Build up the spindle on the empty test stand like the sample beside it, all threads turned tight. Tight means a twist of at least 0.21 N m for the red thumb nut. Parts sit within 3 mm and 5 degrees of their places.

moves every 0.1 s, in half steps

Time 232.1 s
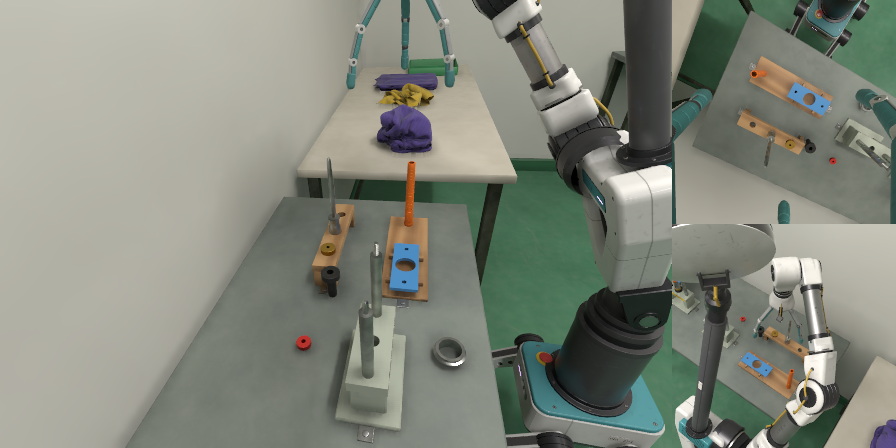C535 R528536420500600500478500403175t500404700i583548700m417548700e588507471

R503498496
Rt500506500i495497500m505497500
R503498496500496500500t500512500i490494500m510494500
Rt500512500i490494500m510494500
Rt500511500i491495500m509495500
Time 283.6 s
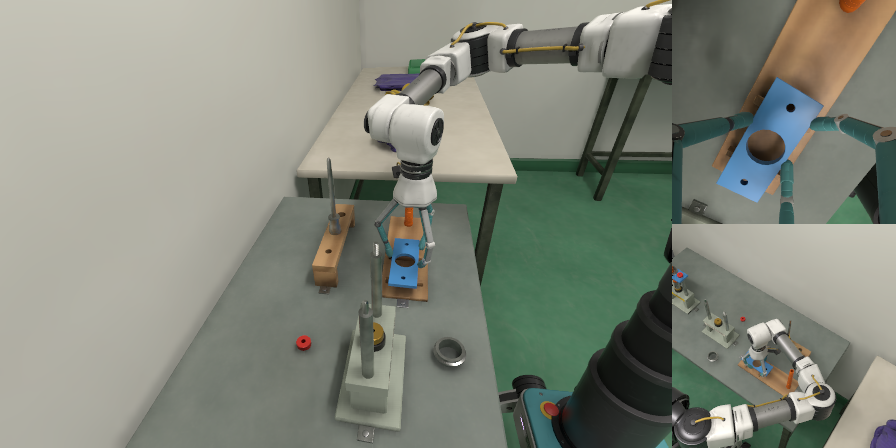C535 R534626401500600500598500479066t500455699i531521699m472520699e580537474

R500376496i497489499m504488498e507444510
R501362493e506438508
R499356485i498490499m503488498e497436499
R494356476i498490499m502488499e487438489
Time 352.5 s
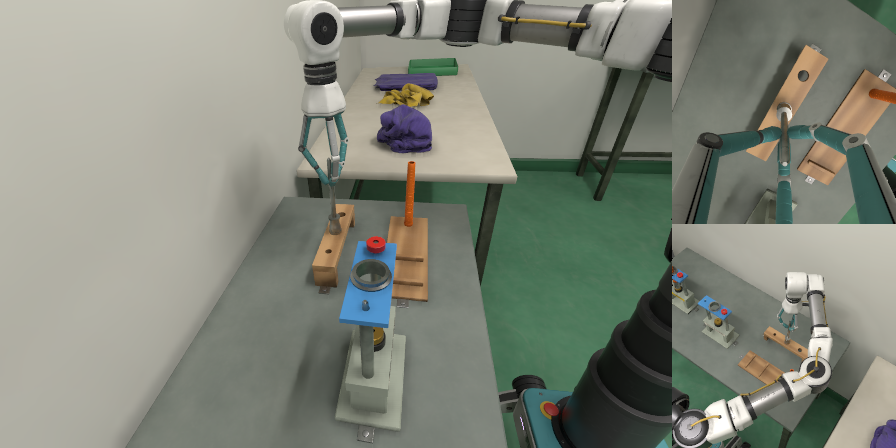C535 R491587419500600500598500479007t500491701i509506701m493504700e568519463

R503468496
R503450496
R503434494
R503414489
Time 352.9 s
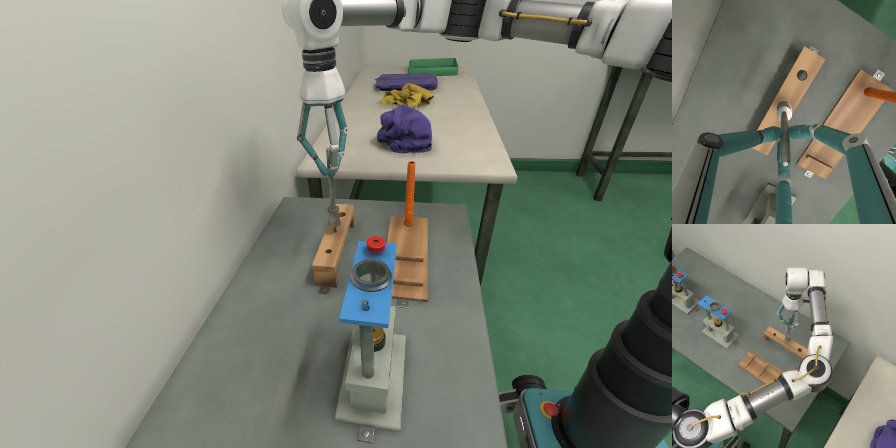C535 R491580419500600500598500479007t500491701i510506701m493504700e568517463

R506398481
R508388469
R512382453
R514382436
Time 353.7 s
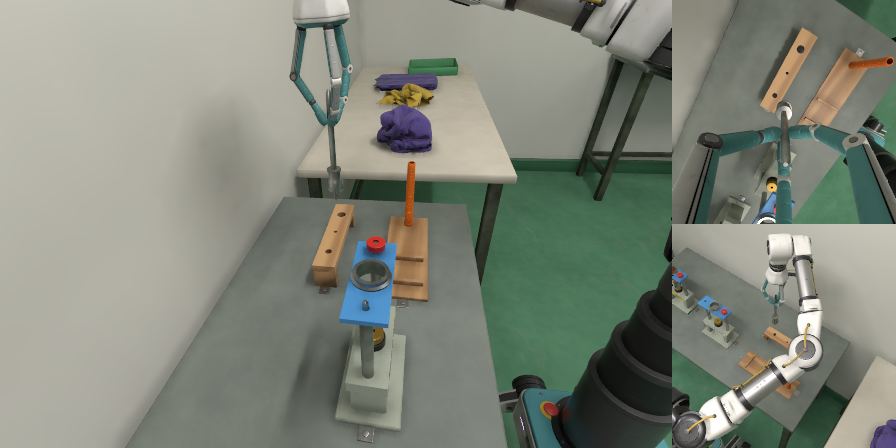C535 R495546400500600500598500479006t500491701i510506701m493504700e564499452

R526424376e481440429
R526434372e483442425
R526440369e484448422
R530446367e482456419
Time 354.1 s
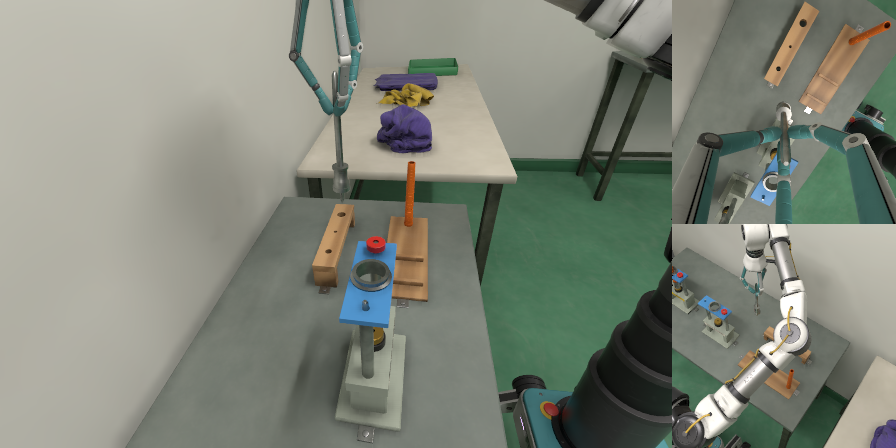C535 R499536380500600500598500479006t500491701i510506701m493504700e561489440

R529450365e479466412
R528452364e481470408
R528454364e483472403
R529456365
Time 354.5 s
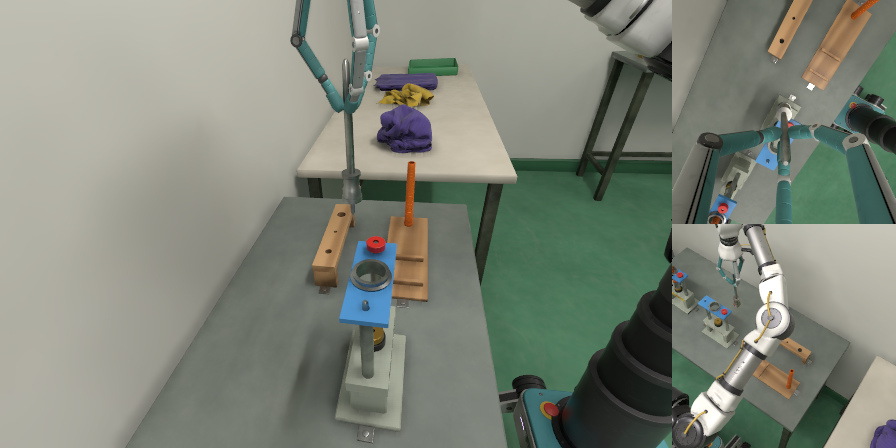C535 R503529358500600500598500479006t500491701i510506701m493504700e558483425

R529464370
R527478380
R523494398
R519510420
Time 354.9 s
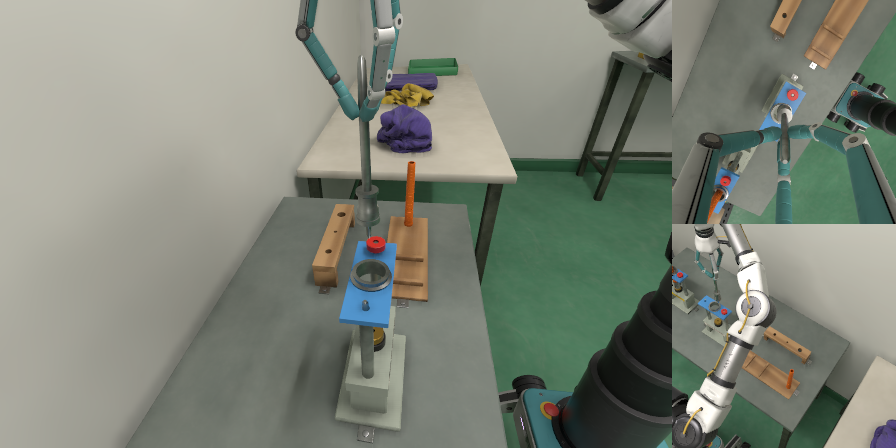C535 R506526340500600500598500479006t500491701i510506701m493504700e556480409

R513522443
R509526466
R506522481
R504514491
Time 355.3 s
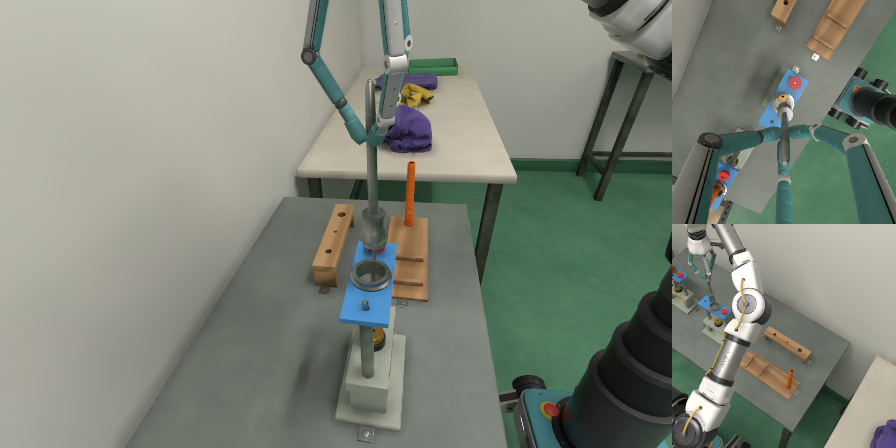C535 R507530334500600500598500479006t500491701i510506701m493504700e555482405

hold
R504500498
hold
hold
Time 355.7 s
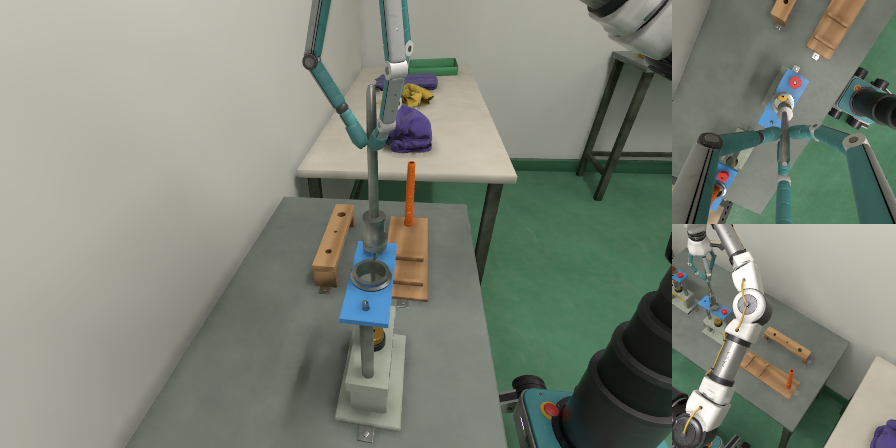C535 R508531334500600500598500479006t500491701i510506701m493504700e555482406

R501514497
R501534497
R499550498
R499556498
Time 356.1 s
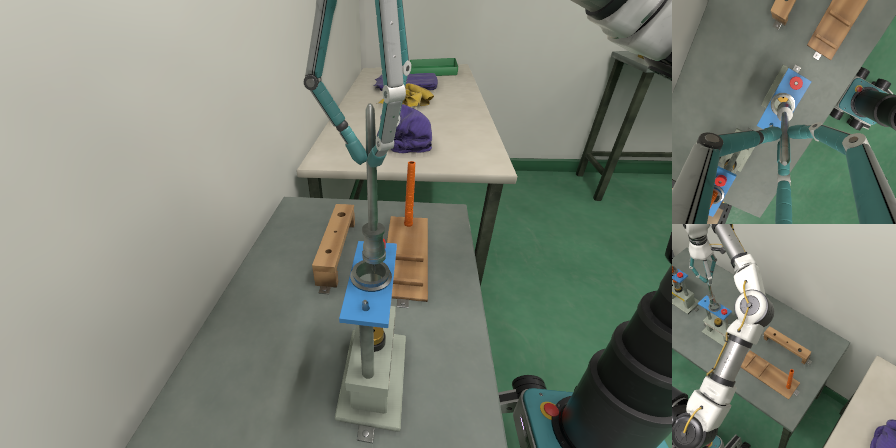C535 R507537334500600500598500479006t500491701i510506701m493504700e554484407

R499558498
R501560497
R501568497
R501578497
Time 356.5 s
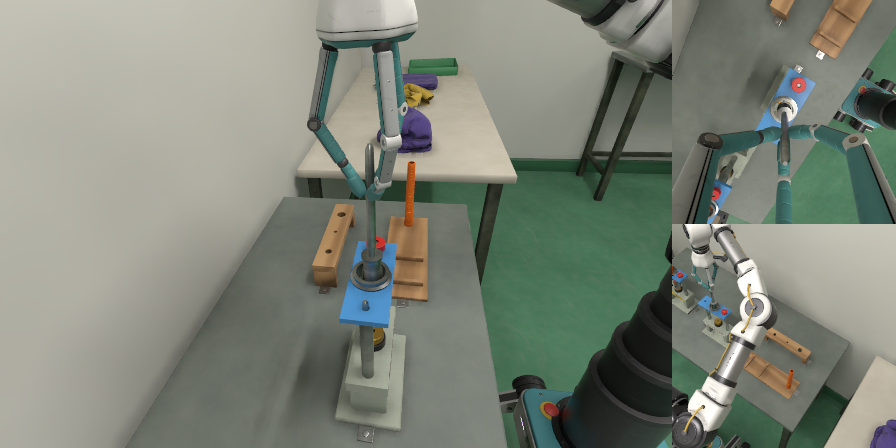C535 R507547334500600500598500479006t500491701i510506701m493504700e552489409

R504584498
R504582498
R504570498
R503552496
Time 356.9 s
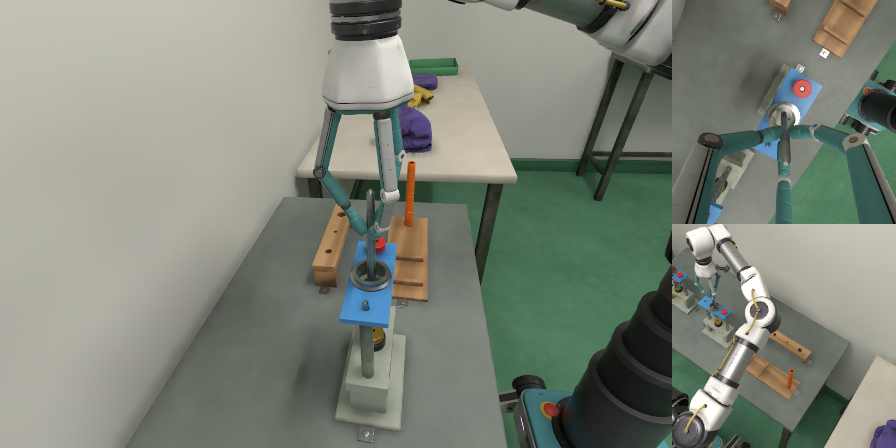C535 R507560334500600500598500479006t500491701i510506701m493504700e550495412

R503532496
hold
hold
R504500498
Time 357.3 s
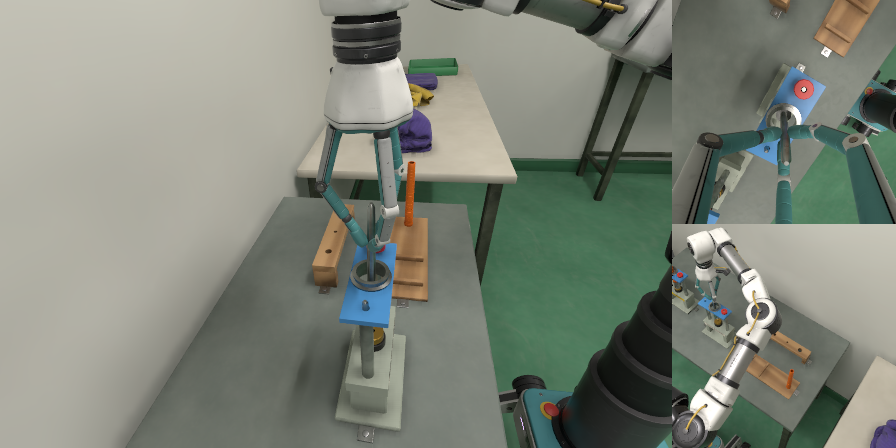C535 R507564334500600500598500479006t500491701i510506701m493504700e549497412

hold
hold
hold
R501496497
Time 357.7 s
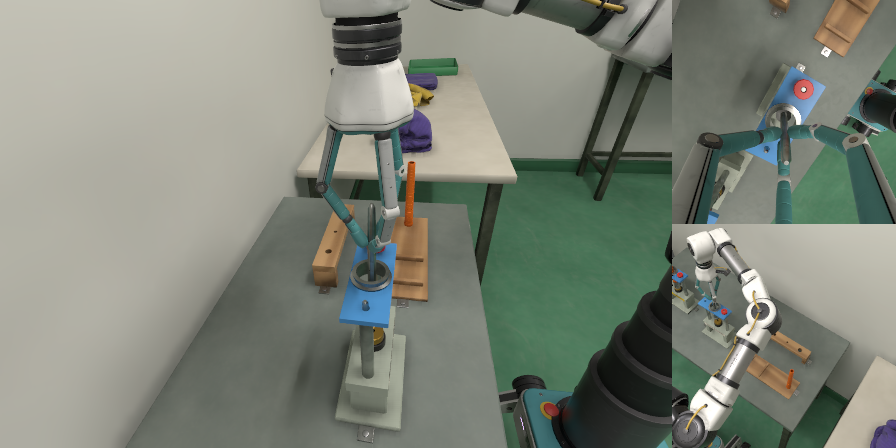C535 R507564334500600500598500479006t500491701i510506701m493504700e549498412

hold
R500500496
R502504495
R502508495
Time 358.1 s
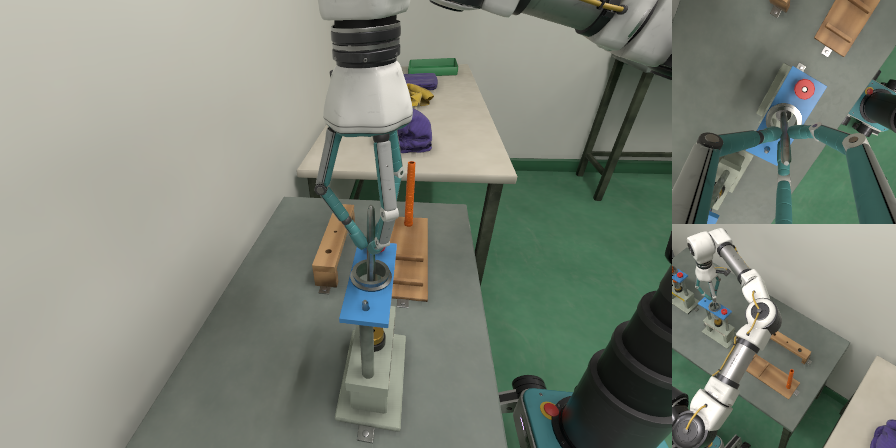C535 R507565334500600500598500479006t500491701i510506701m493504700e549498412

R503508496
R501506497
hold
hold
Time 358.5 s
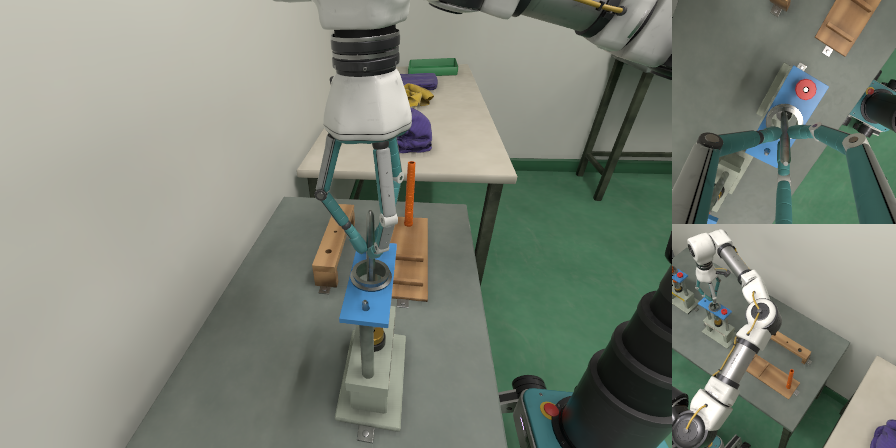C535 R506566334500600500598500479006t500491701i510506701m493504700e549499412

hold
hold
R504510498
R502522499
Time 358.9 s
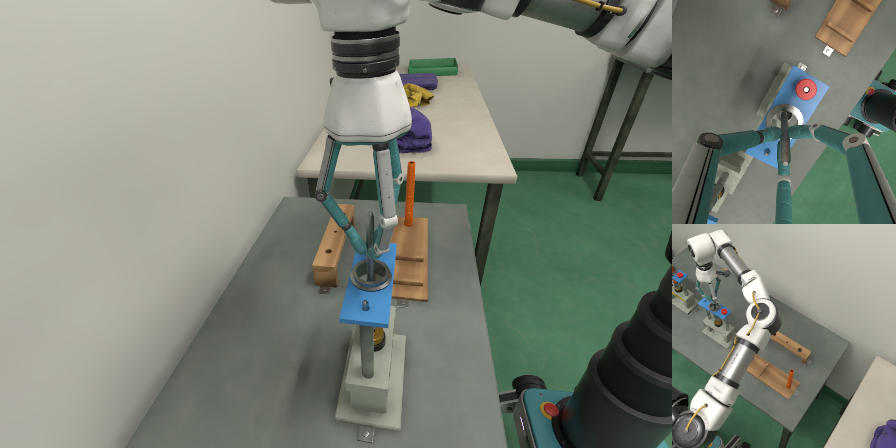C535 R506567334500600500598500479006t500491701i510506701m493504700e549499412

R503532501
R502532499
R504522498
hold
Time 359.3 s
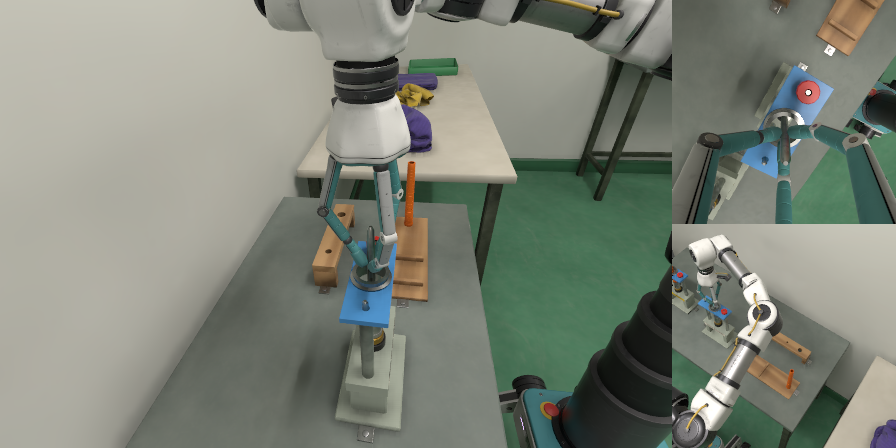C535 R507572334500600500598500479006t500491701i510505701m493504700e548501413

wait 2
R502500499t500502499i496497498m501500499
Rt500499500i500500501m500500501
Ri501500500m499500500
Rt500499500i502501500m499501500
Rt500498500i502501499m498501499
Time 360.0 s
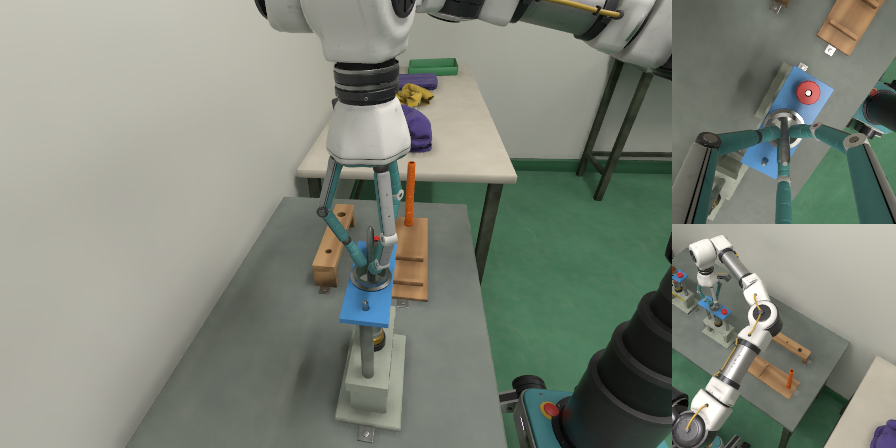C535 R507572334500600500598500479010t500489701i511506701m491505701e548502413

Rt500497500i503501500m498502500
Rt500493499i505503499m494504499
R503498496t500492499i506504499m493504500
Rt500495499i504502499
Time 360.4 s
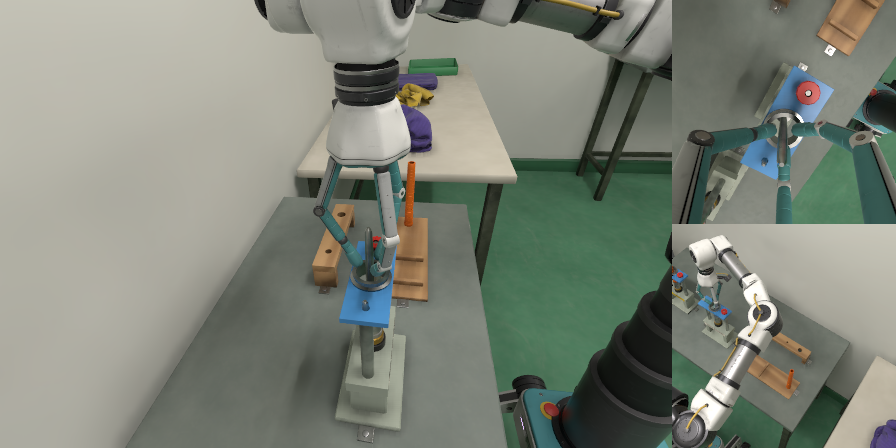C535 R507572334500600500598500479023t500482700i516509700m486508700e548502413

Ri501501499m497502500
hold
hold
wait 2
R501480497t500495499i504502500m496502499
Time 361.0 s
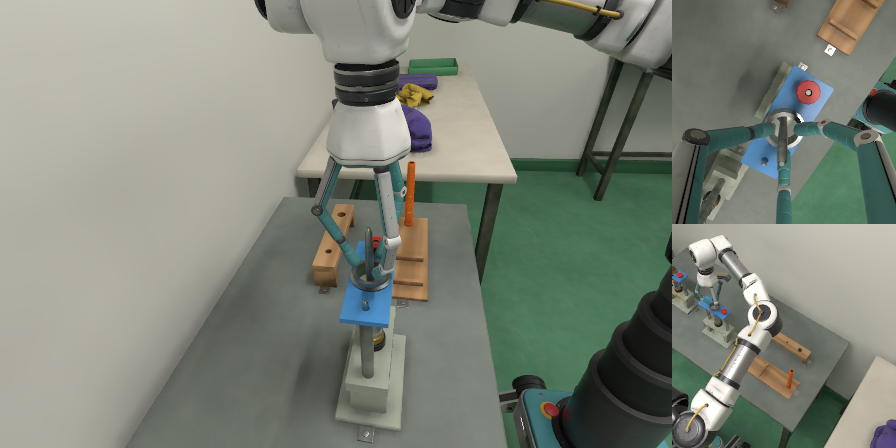C535 R507572334500600500598500479027t500480700i517510699m483510700e548502413

R501456497
R501422497m497502500
R504400498t500499500
R506394508
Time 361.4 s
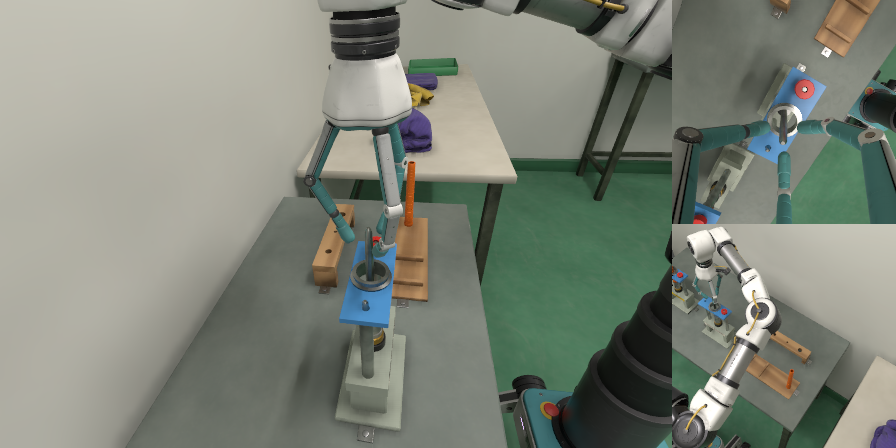C535 R506561334500600500598500479036t500475699i521512699m479512700e549497412

R510404524500498500500
R520440555
R530476588e524488589
R537506614e529502616
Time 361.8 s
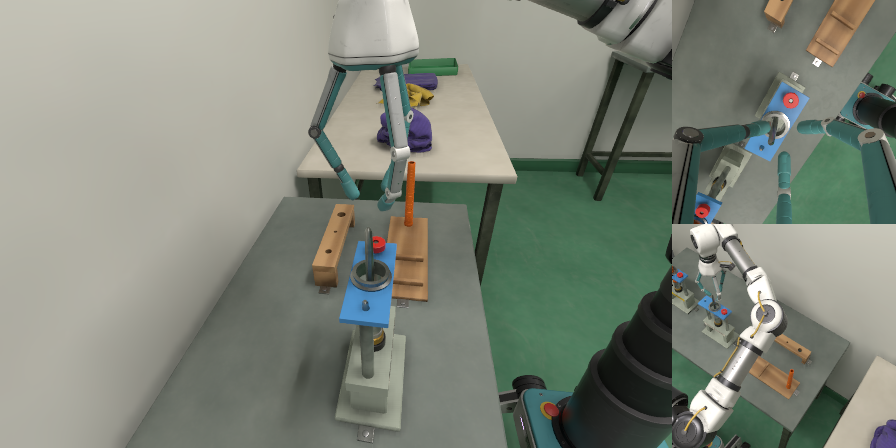C535 R509552344500600500598500480036t500475699i521512699m479512700e552492418

R541522625e537508627
R542530629e542516629
R543532631e548524626
R543532631
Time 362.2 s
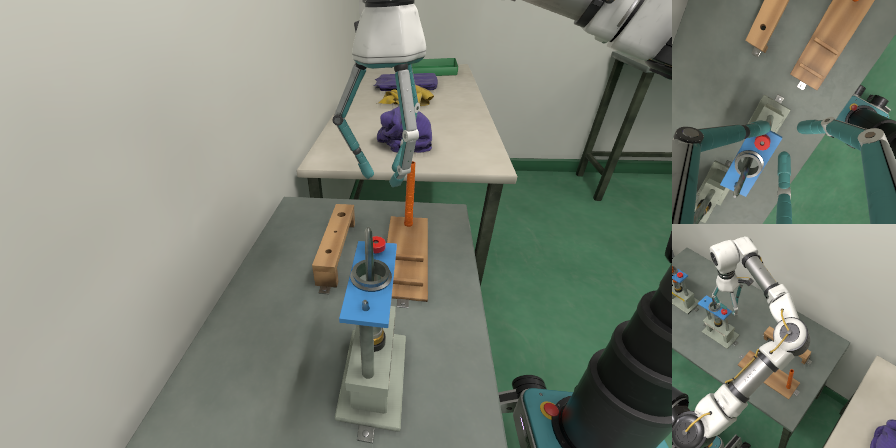C535 R516556365499600499598500480036t500475699i521512699m479512700e559493439

R543532631
R543532631
R543534631502498499500
R543534631
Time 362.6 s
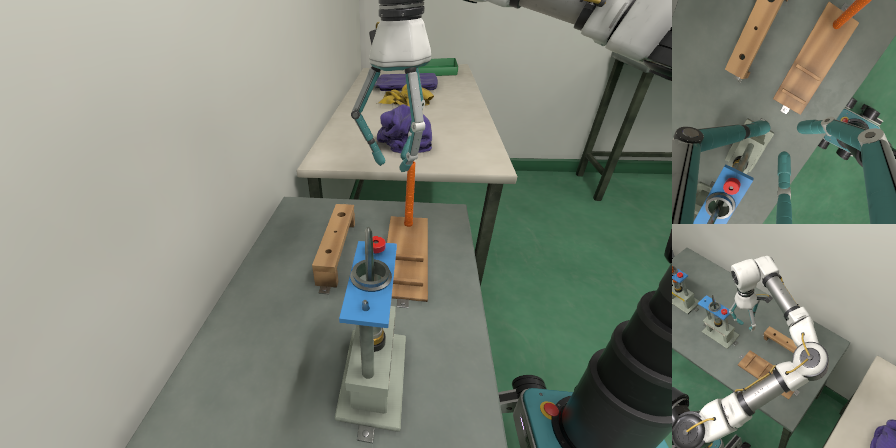C535 R522562386500600499598500481036t500475699i521512699m479512700e569499458

R542534629
R542532629e593532596
R543532631
R542532632
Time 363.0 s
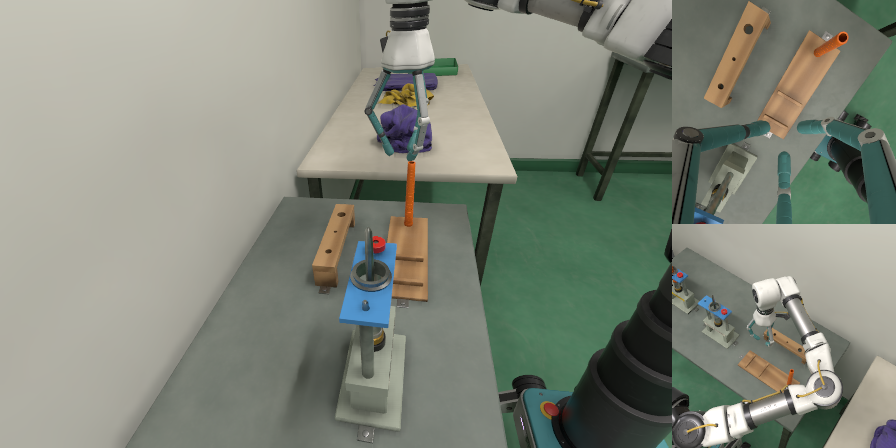C535 R529568408500600500598500481036t500475699i521512699m479512700e583504474

R543534631
R543534631
R542534629
R540544619
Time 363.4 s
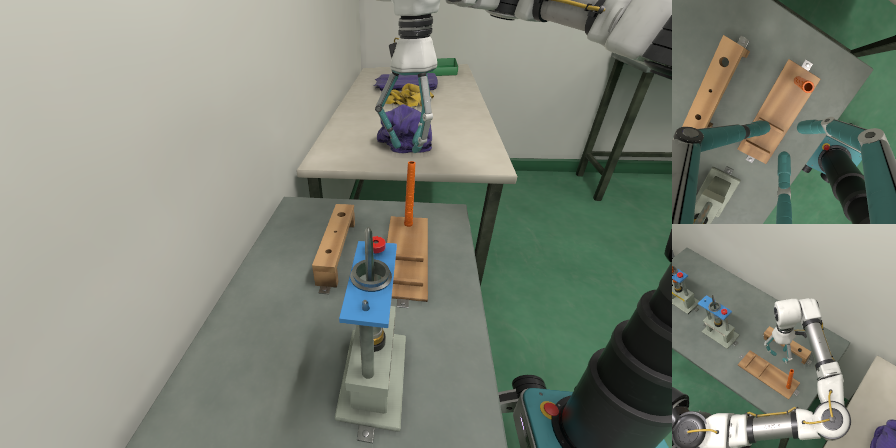C535 R535573429500600499598500481036t500475699i521512699m479512700e600511486

R535556606
R525562573
R515556542
R507538517
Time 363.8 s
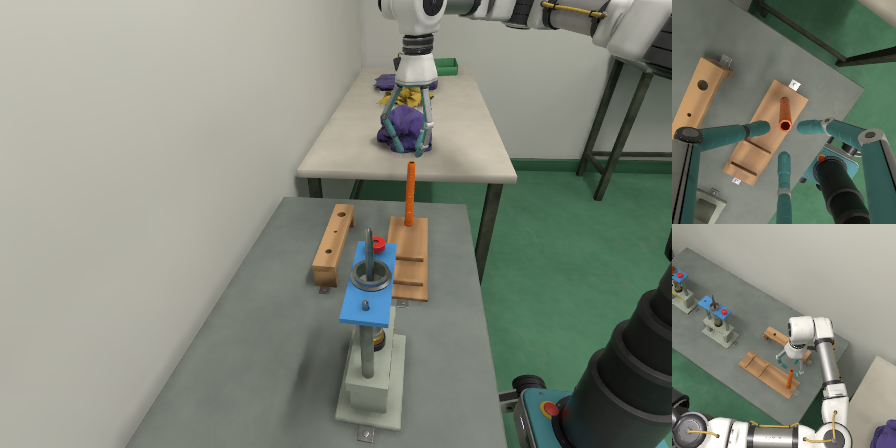C535 R539583441500600500598500481036t500475699i521512699m479512700e611517491

hold
hold
hold
hold
R502516495500498500500e504500500
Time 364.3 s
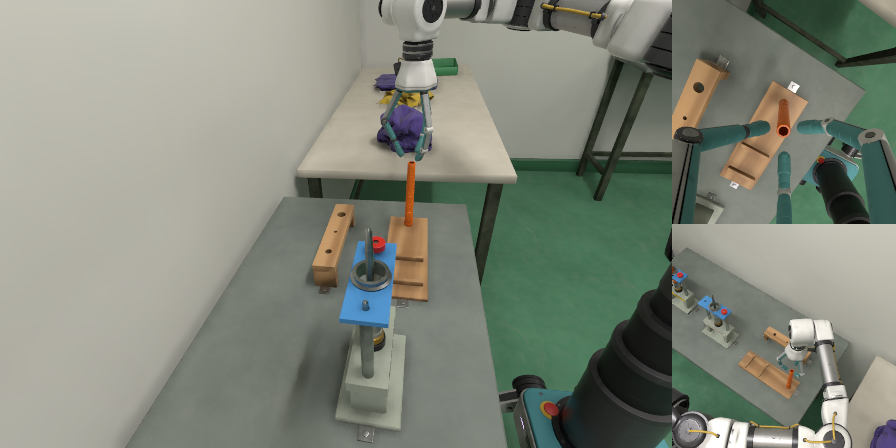C535 R539585442500600500598500481036t500475699i521512699m479512700e612518491

R502534495
R502556495
R501566497
R501566497
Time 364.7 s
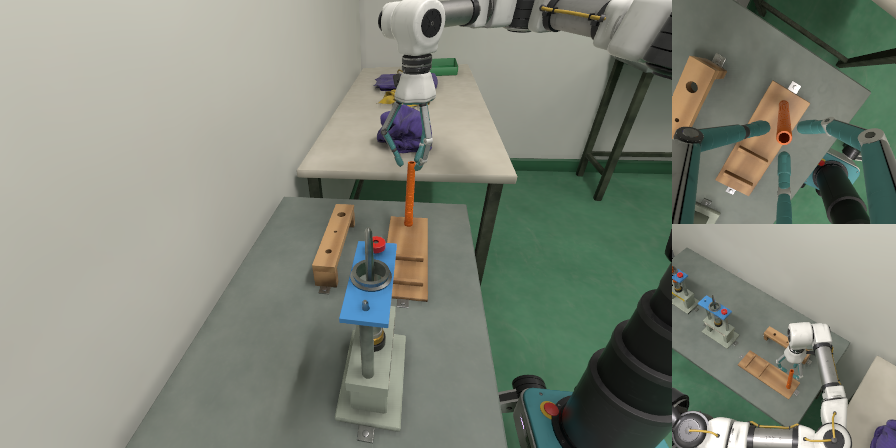C535 R539592441500600500598500482036t500475699i521512699m479512700e612519491

R501558497
R503538496
hold
hold
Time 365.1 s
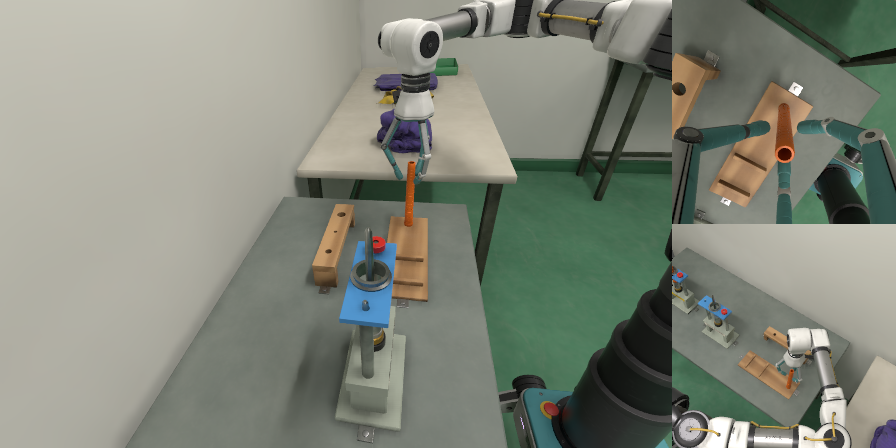C535 R539600441500600500598500482036t500475699i521512699m479512700e612522491

hold
hold
Rt500502500i498499500m502498500
Rt500504500i496498500m504497500
Rt500504500m504497500
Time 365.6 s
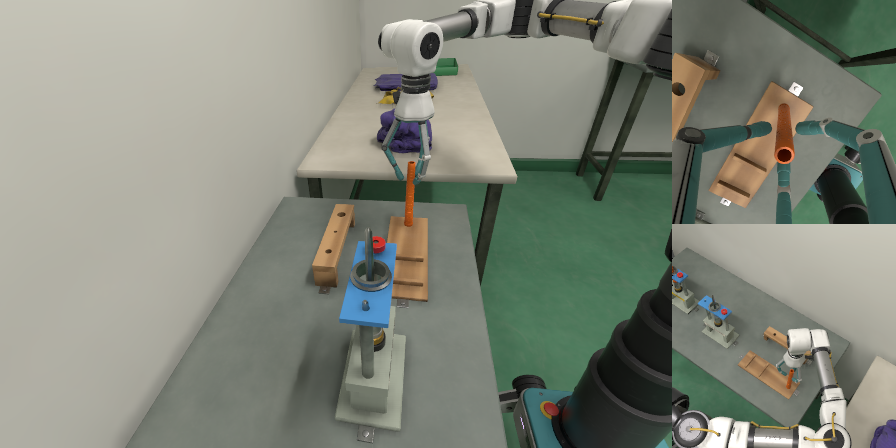C535 R539600441500600500598500482030t500478699i518511699m482510700e612522491

Rt500504500i496498500m505498500
Rt500504500i496498500m505498500
Rt500504500i496498500m505498500
Rt500504500i496498500m504497500
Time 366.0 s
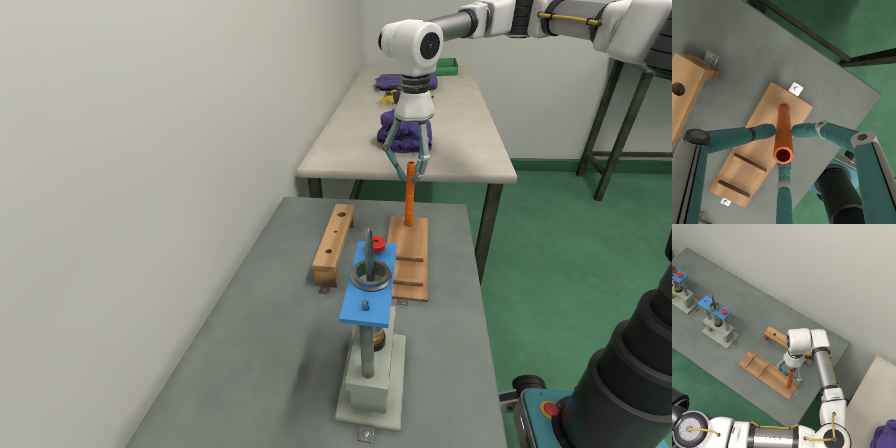C535 R539600441500600500598500482019t500483699i514508699m487508700e612522491

Rt500504500i496497500m504497500
Rt500501500i499499500m501499500
Rt500504498i494496497m507496497
Rt500508497i489493495m512493495
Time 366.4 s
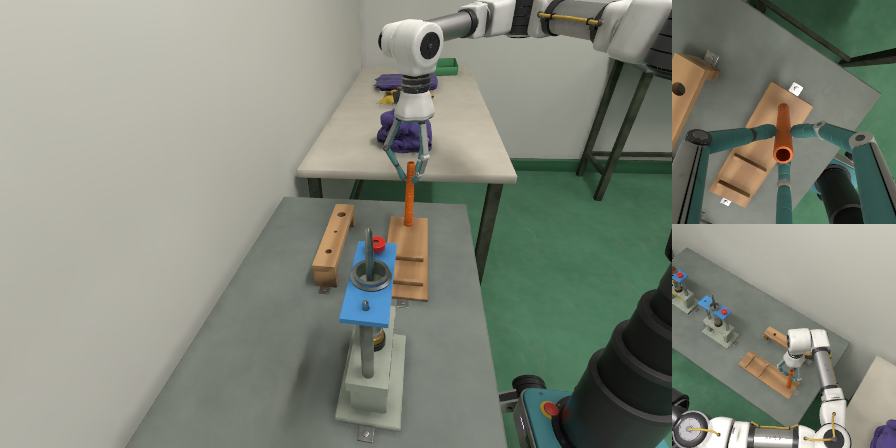C535 R539600441500600500598500482016t500484699i512507699m489507700e612522491

Rt500511496i486492494m514492494
R501496497i487492495
R501482497
R501464497
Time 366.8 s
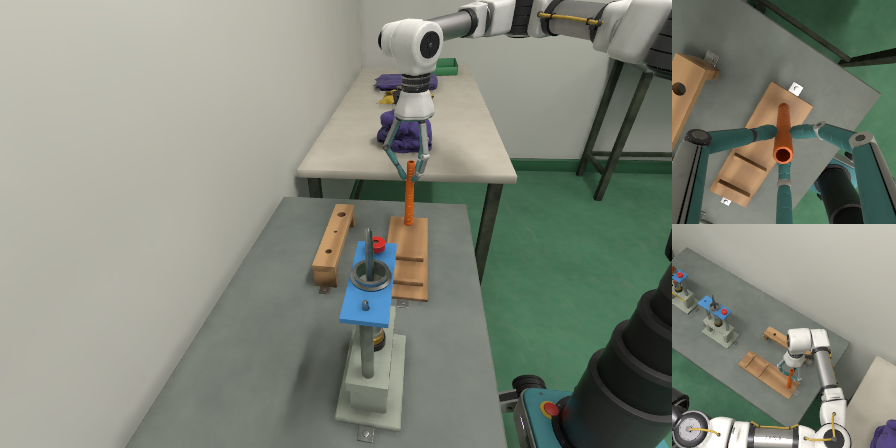C535 R539599441500600500598500482015t500485699i512507699m490506699e612522491

R501446497
R504434498
R503424496
R501416493e500472496
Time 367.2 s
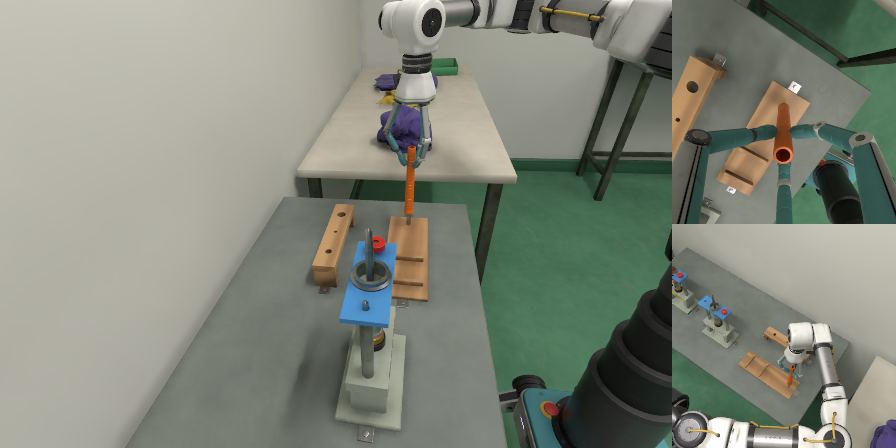C535 R539589441500600500598500482015t500485699i512507699m490506699e612520491

R495402478
R490388460
R483384437500502500500
R478388419
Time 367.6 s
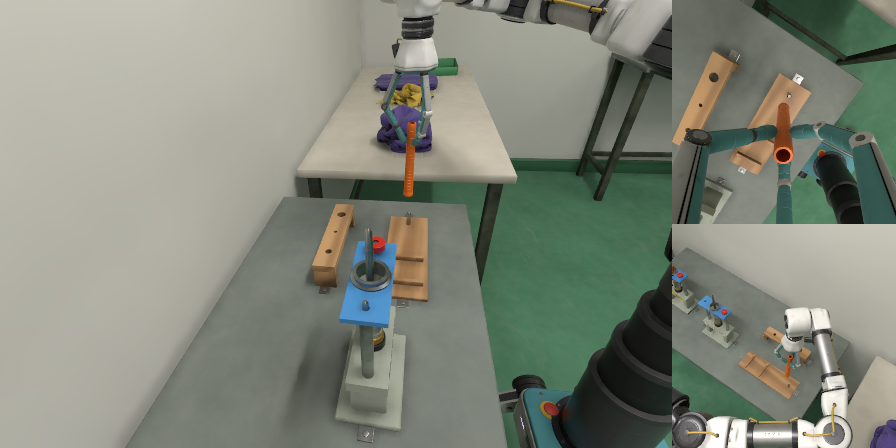C535 R537572435500600500598500481015t500485698i512507699m490506699e608513489

R473400401
R469412390e419444448
R468422379
R467428375
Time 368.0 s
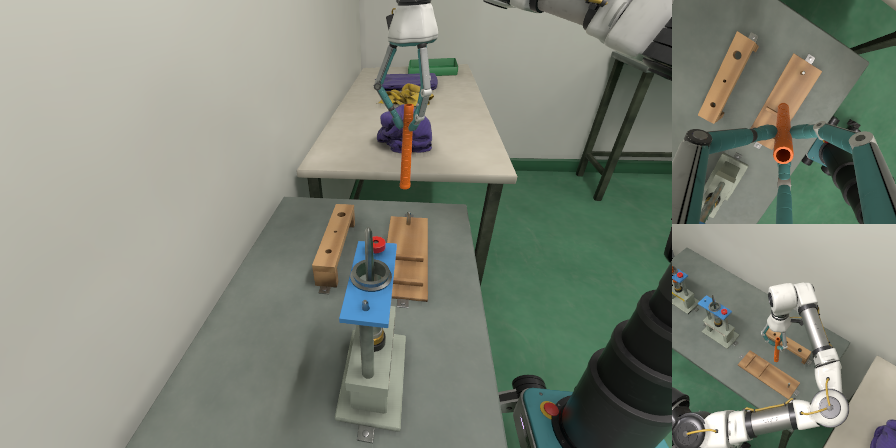C535 R532558418500600500598500481015t500485698i512507699m490506699e594504481

R466432374i488491495
R466434374
R466434374500502500500
R466434374
